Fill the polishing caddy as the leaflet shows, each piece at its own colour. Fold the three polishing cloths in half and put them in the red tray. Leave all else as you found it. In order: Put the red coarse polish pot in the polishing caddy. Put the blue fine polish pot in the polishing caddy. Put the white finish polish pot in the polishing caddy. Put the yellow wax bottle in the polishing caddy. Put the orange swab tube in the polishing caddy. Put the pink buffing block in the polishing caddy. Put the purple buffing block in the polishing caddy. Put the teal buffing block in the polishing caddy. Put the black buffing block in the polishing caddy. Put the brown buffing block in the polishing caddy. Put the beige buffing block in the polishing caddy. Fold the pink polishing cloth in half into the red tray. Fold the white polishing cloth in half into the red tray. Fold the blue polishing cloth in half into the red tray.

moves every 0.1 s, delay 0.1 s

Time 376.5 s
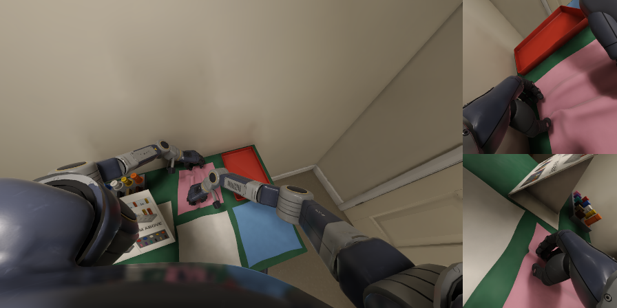C556 R459695309499600499402499478017t516538621i521572625m504568624r488567622l472570610e545613282 L449690355501600500405501469042t515481624i521425625m504425625r488424621l472422609e397595292 E512556

Ri500496500
R501499499500500500500
Ri499495500m500501500
Rt500494501i499498500
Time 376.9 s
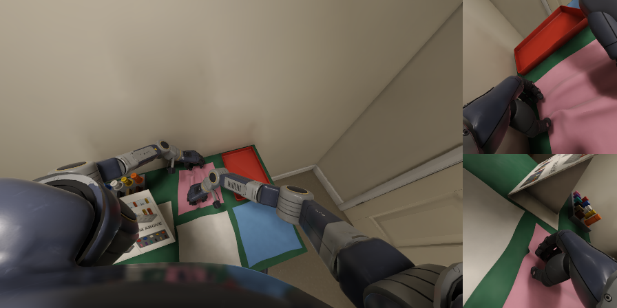C556 R459695309498600499402498478025t515528624i521568625m504568626r488569622l472570610e545613282 L449690355501600500405501469042t515481624i521425625m504425625r488424621l472422609e397595292 E512556

Rt500495500i500501500
Rt499494500
R502501499
R502502499t499495501
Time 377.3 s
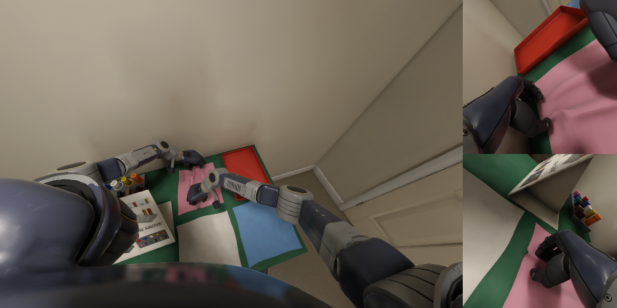C556 R459695309499600499402499478027t515526624i521568625m504568625r488569622l472571610e545613282 L449690355501600500405501469042t515481624i521425625m504425625r488424621l472422609e398595292 E512556

hold
R502503499
hold
Rt499495501
hold
hold
hold
Rt499494501
hold
Rt498494501
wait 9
Rt498493502
hold
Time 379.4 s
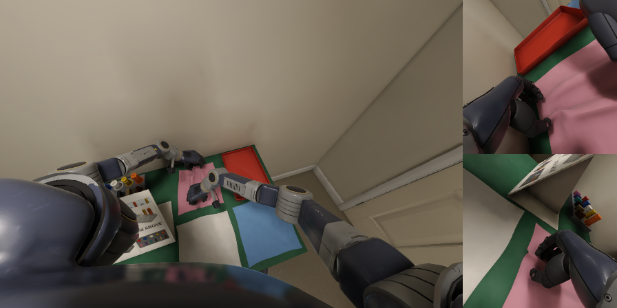C556 R458695309499600499402499478028t515526624i521568625m504568625r488569622l472571610e544613283 L449690355501600500405501470042t515481624i521425625m504425625r488424621l472422609e397595293 E512556

hold
Rt497493501
R503504499
hold
hold
R503503499
Rt497493500
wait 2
